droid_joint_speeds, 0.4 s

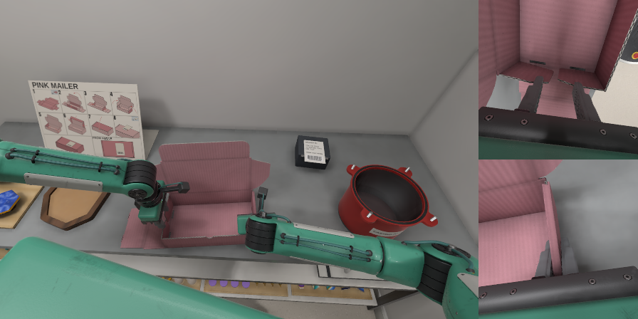R joints 48 15 -94 106 10 -80 78, 477 70 834, 58 17 -79, 32 -95 3, 10. L joints 79 71 -117 128 58 -64 -7, 379 337 877, 4 1 -100, -96 -29 -5, 44. Torso joints 734. Base. Head 16 49. Camera 129 23 1522, 63 18 -76, 27 -96 0

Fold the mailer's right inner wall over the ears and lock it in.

[0.00, 0.00, 0.01, 0.01, 0.00, -0.02, 0.00, 0.85, 0.00, 0.00, 0.00, -0.02, 0.07, 0.01, -0.04, 0.59, 0.000, 0.000, 0.000, 0.000, 0.00, 0.00]
